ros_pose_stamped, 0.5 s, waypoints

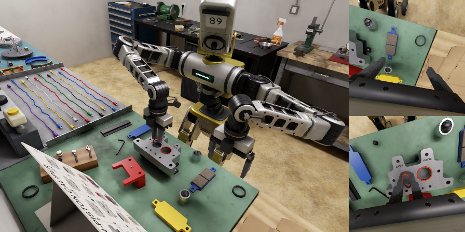R 403 18 99, 0 0 -100, 2 100 0, 21. L 380 310 154, 0 0 -100, 0 100 0, 110. Base. Camera 884 500 664, -64 -53 -56, -67 74 6
right_pose: {position: {x: 0.4031, y: 0.0182, z: 0.0994}, orientation: {x: 0.008, y: 1.000, z: -0.002, w: 0.001}}
right_gripper: {position: 0.0211}
left_pose: {position: {x: 0.3801, y: 0.3104, z: 0.1544}, orientation: {x: -0.001, y: -1.000, z: 0.002, w: 0.000}}
left_gripper: {position: 0.1100}
base: {forward: 0.0000, left: 0.0000, turn_left: 0.000}

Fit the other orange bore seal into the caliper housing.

right_pose: {position: {x: 0.4029, y: 0.0186, z: 0.0882}, orientation: {x: 0.008, y: 1.000, z: 0.000, w: 0.002}}
right_gripper: {position: 0.0198}
left_pose: {position: {x: 0.3801, y: 0.3100, z: 0.1544}, orientation: {x: -0.001, y: -1.000, z: 0.002, w: 0.000}}
base: {forward: -0.0002, left: 0.0000, turn_left: 0.000}
